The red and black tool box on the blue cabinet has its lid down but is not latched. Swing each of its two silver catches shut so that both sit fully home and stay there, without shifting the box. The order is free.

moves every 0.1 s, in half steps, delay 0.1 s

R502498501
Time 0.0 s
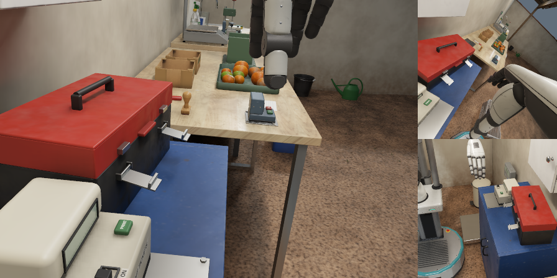C523 R519515357501600500506500600136t521485675i530648677m506649678r482650673l460647646e623457302

Rt510505502i500505498m500501500
Rt552537501i502521490m500513498r500506498l500501499
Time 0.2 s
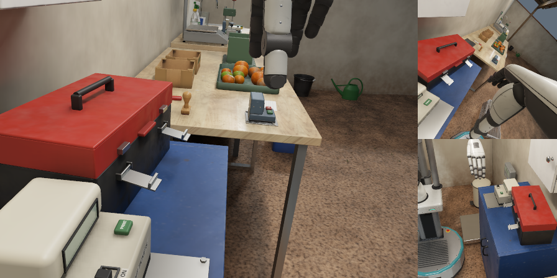C523 R519515357501600500506500600136t521485675i530649677m506649678r482650673l460647646e623457302

Rt582581481i505540476m500532493r498517494l496506496
Rt572616452i507549465m500549483r495541479l491514490
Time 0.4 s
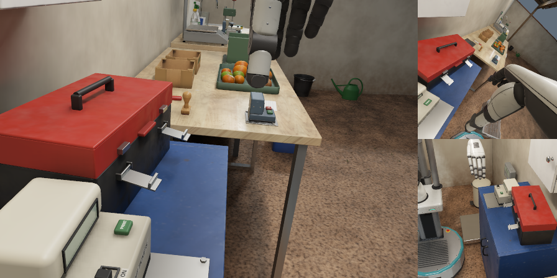C523 R519515357501600500506500600133t553502678i531658673m506657677r482653672l460646646e623457302

Rt516624433i506535472m501552471r494541476l485526478
Rt477589446i503518484m501535475r495534475l487524478
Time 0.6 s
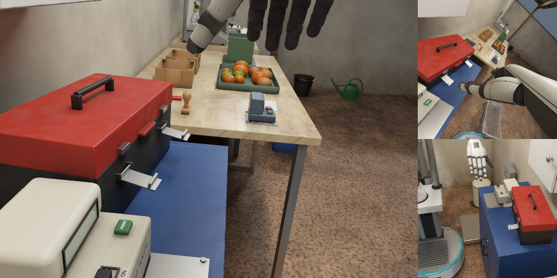C523 R519515357501600500506500600089t611579647i535689653m505691667r479679660l455653642e623457302

Rt473544472i502507492m501513488r498513489l491514486
R503500499t486512493i499503497m500498502l496506493
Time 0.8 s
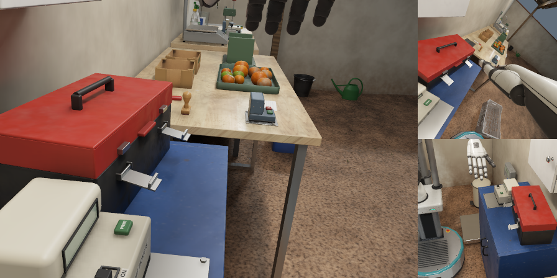C523 R519515357501600500506500600044t591639610i537697646m506714649r476699645l447668629e623457302

Rt498489508i490469523m499467522r500483513l499499501
Rt491469518i487421537m499393522r503424527l503468518
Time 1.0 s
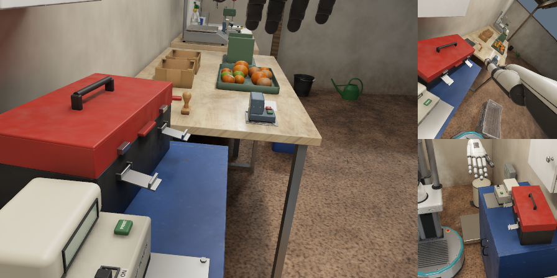C523 R519515357501600500506500600038t584644607i536697646m506711651r476700644l445669628e623457302

Rt476450517i489385530m502359471r508370492l515411511
Rt458438502i496408511m503391439r510379447l522392469
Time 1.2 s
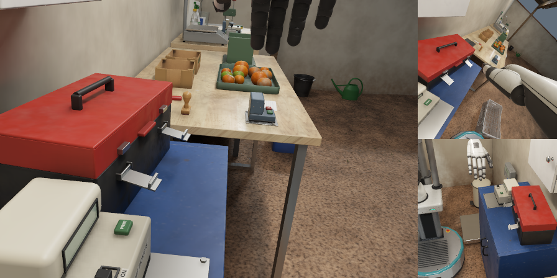C523 R519515357501600500506500600000t578625622i525647677m505641678r477653668l447651641e623457302

Rt457448491i500448497m504453440r507434427l518423439
Rt472466493i501485497m501492475r503484453l511473447
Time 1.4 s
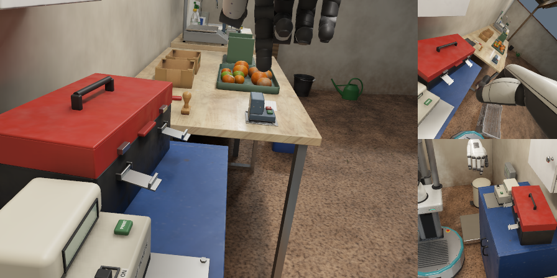C523 R519515357501600500506500600000t552587623i523582681m508566623r485562626l460564624e623457302

Rt487488494l504498477
Rt497497497i501495499m500500494r500500494l501500494
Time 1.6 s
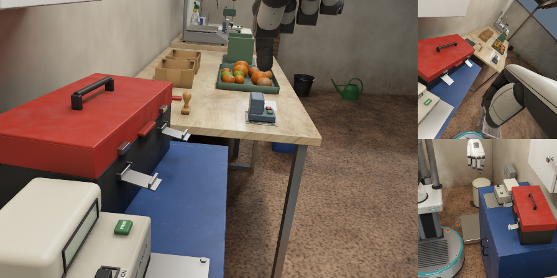C523 R519515357501600500506500600000t533565618i523575679m509562611r486557597l468555588e623457302

R502508505499504504500t497498497i500495499
R502522512496512509500i501494498
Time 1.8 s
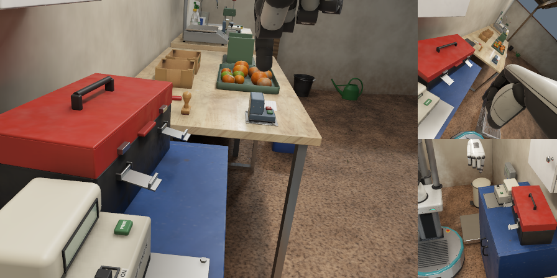C523 R519515357500600500507500600000t532565616i524573678m508562608r486557595l468555585e623457302

R501538518492520514500
R500550522491524518500
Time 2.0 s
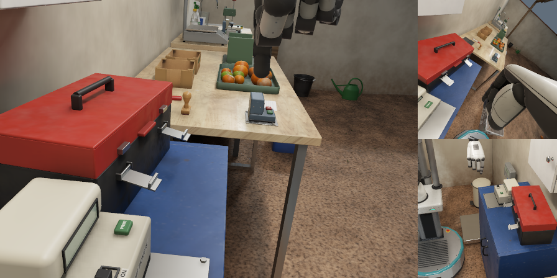C523 R519518358496600498512502599000t530563614i525567677m509562606r486557594l469555585e623457303

R498558525492528520500
R498556525491530522500
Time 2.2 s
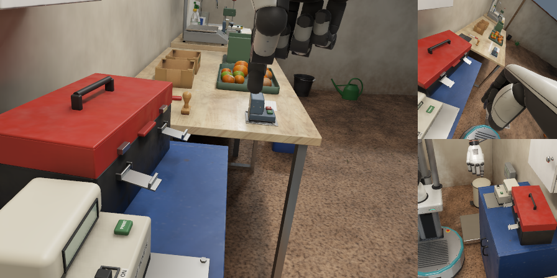C523 R518525361489599495522507597000t530562614i525565676m509562606r486557594l469555585e623457303

R497558523489530522500
R497556523490528520500
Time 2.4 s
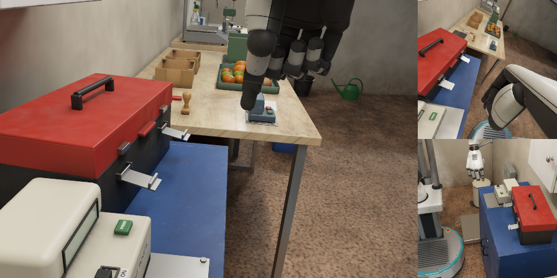C523 R517531363480598493532513594000t530562614i525565676m509562606r486557594l469555585e622457304

R496556522492528520500
R496556522491528522500
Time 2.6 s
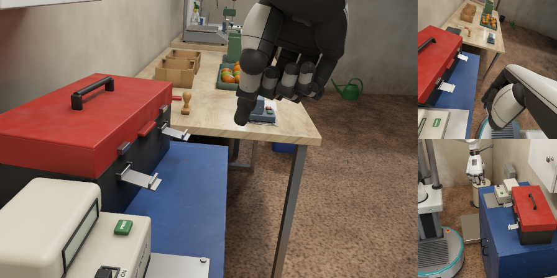C523 R516538366472596492541519589000t530562614i525565676m509562606r486557594l469555585e621457304

R496558522491528522500
R494556521492528520500
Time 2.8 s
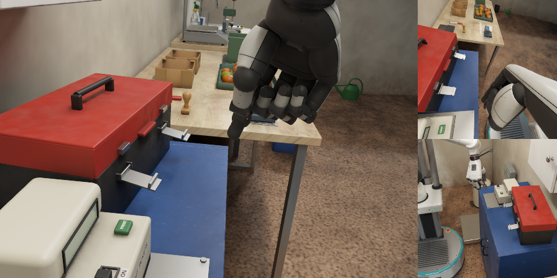C523 R514544368463592492548527584000t530562614i525565676m509562606r486557594l469555585e621457305

R492556520490528520500
R489556522490528520500
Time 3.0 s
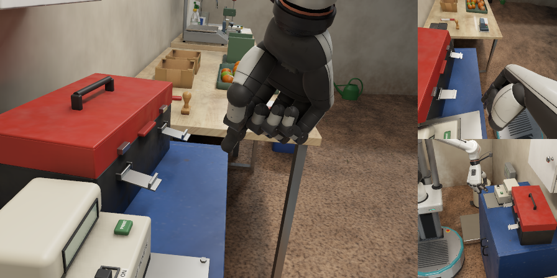C523 R513550370455589493555533577000t530562614i525565676m509562606r486557594l469555585e619457306

R489556522492528520500
R488556519491528522500
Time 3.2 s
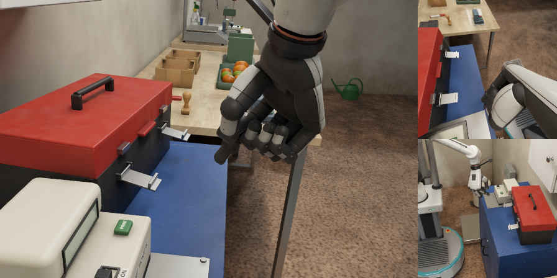C523 R511557373448585495560541569000t530562614i525565676m509562606r486557594l469555585e617458308

R484556517489530522500
R482556519490528520500
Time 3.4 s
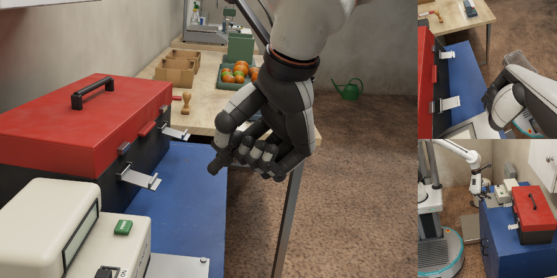C523 R508563375440580498563548561000t530562614i525565676m509562606r486557594l469555585e615459309

R478554517490528520500
R476552516491528522500
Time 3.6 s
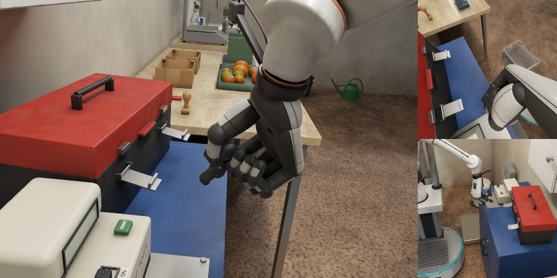C523 R506569378435576502565555552000t530562614i525565676m509562606r486557593l469555585e612460311

R471550514491528522500
R467546513490528520500
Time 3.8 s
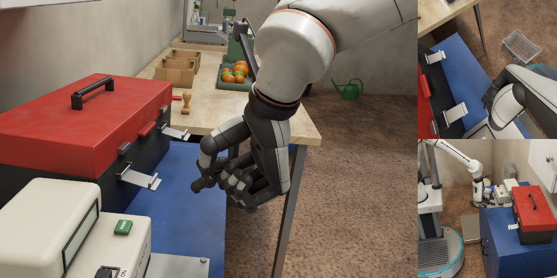C523 R502575380429570507566563542000t530562614i525565676m509562606r486557593l469555585e608461314

R466536510491524518500
R472524506495518513500
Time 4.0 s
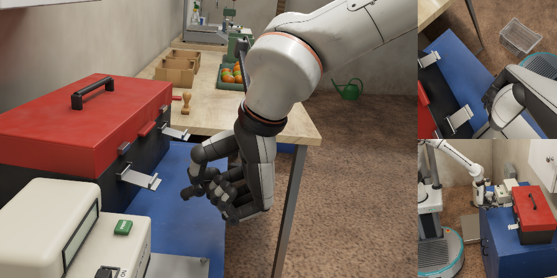C523 R498579381425565513565569532000t530562614i525565676m509562606r486557593l469555585e604463316

R482510501497510507500
R494500500499502504500
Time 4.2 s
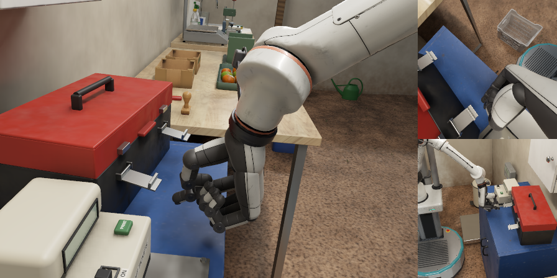C523 R495582382423562516564572527000t530562614i525565676m509562606r486557593l469555585e601464318

hold
hold
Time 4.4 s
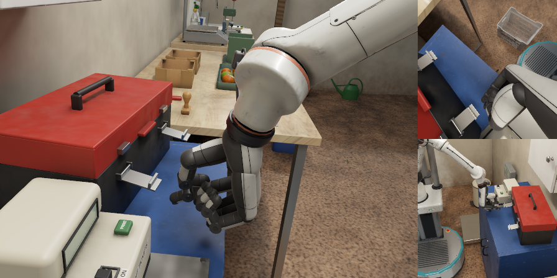C523 R494582382423561516563573526000t530562614i525565676m509562606r486557593l469555585e600465318

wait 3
R503496499
hold
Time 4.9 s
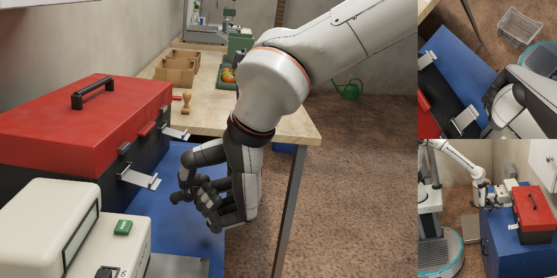C523 R494582382423561516563573526000t530562614i525565676m509562606r486557593l469555585e600465318

R503498499
hold
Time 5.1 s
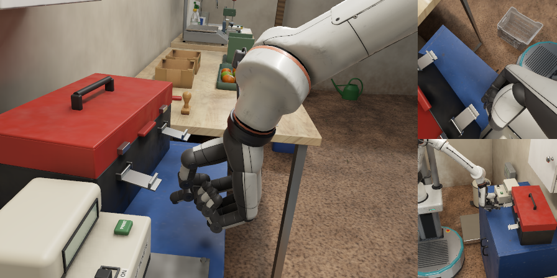C523 R494581382423561516563573526000t530562614i525565676m509562606r486557593l469555585e600464318

hold
R482500501
R461502506
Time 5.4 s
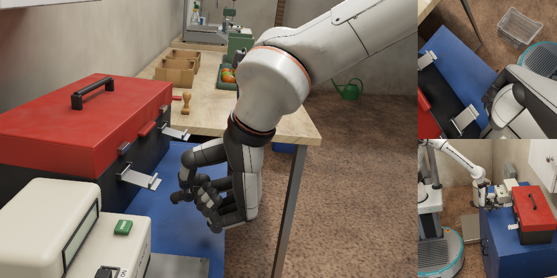C523 R494581382423561516563573526000t530562614i525565676m509562606r486557593l469555585e600464318

R454496507
R461484506
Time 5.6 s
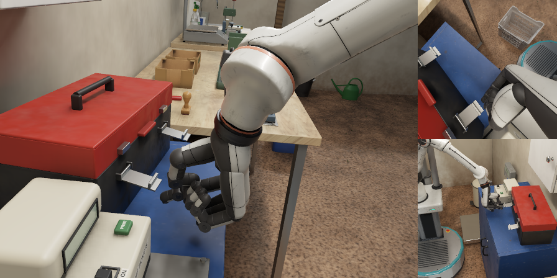C523 R488582383423561516563573526000t530562614i525565676m509562606r486557593l469555585e597466319

R480462503
R496444500
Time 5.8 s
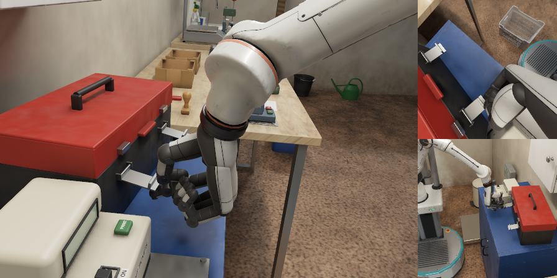C523 R485580384423562516563573526000t530562614i525566676m509562606r486557593l469555585e594468320

R500432500i499503501
R496434500
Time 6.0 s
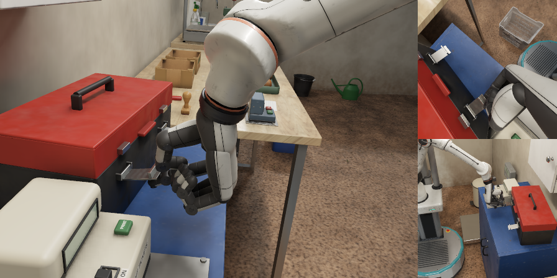C523 R484573384423561516563573526000t530562614i525566676m509562606r486557593l469555585e596467319

R488438502i499503501
R477442504
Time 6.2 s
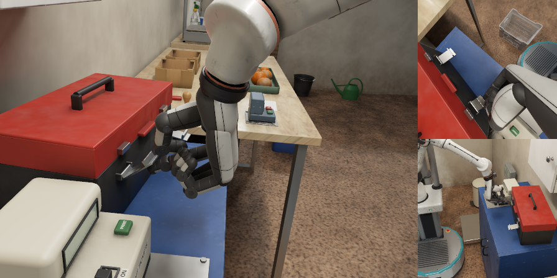C523 R484566384423561516563573526000t530562614i524568677m509562606r486557593l469555585e598465318

R458450507
R451462508
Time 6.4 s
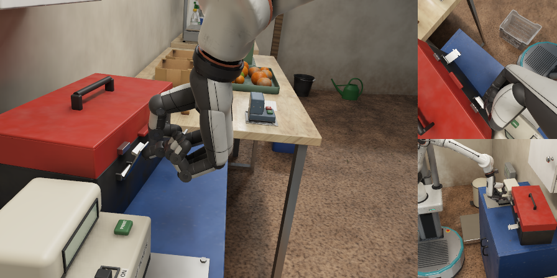C523 R480560385423561516563573526000t530562614i524570677m509562606r486557593l469555585e598465318

R500476500
R559488493i500498499
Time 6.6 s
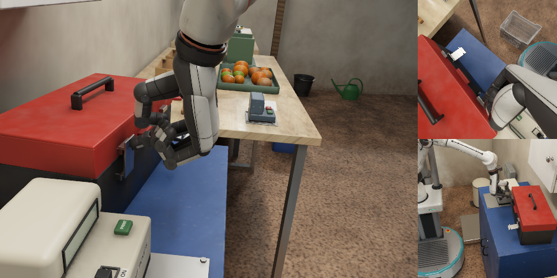C523 R476557385423562516564572526000t530562614i524571678m509562606r486557593l469555585e594467319

R582500511500504504500
R575514534500506504500
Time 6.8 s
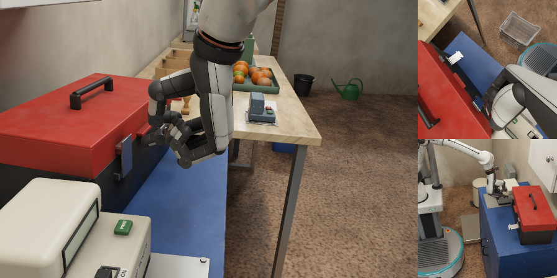C523 R484556385423561516563573526000t530562614i524568677m509562606r486557593l469555585e599465317

R560530554500508504500i500499500
R551536561500510504500i500500501
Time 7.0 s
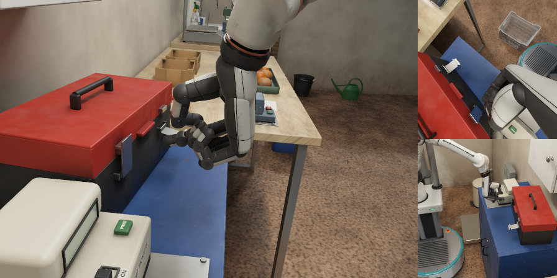C523 R491558390422559519562574525000t530562614i524568677m509562606r486557593l469555585e604463316

R546542568501510503500i500499500
R541542570501508503500
